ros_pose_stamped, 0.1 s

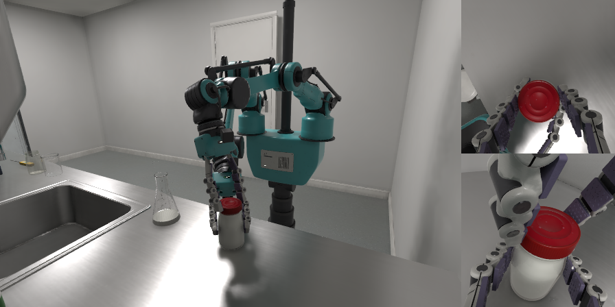R 816 148 53, 74 51 -44, 57 -82 0, 63. L 812 144 122, 12 32 -94, 94 -34 0, 59. Camera 1255 424 387, -82 -50 -28, -51 86 -4
right_pose: {position: {x: 0.8165, y: 0.1476, z: 0.0527}, orientation: {x: -0.811, y: -0.253, z: -0.504, w: 0.157}}
right_gripper: {position: 0.0625}
left_pose: {position: {x: 0.8124, y: 0.1442, z: 0.1218}, orientation: {x: -0.804, y: -0.568, z: -0.144, w: 0.099}}
left_gripper: {position: 0.0586}

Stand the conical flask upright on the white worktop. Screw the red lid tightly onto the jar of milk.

right_pose: {position: {x: 0.8167, y: 0.1475, z: 0.0527}, orientation: {x: -0.811, y: -0.252, z: -0.504, w: 0.157}}
right_gripper: {position: 0.0485}
left_pose: {position: {x: 0.8117, y: 0.1444, z: 0.1213}, orientation: {x: -0.804, y: -0.569, z: -0.141, w: 0.100}}
left_gripper: {position: 0.0471}
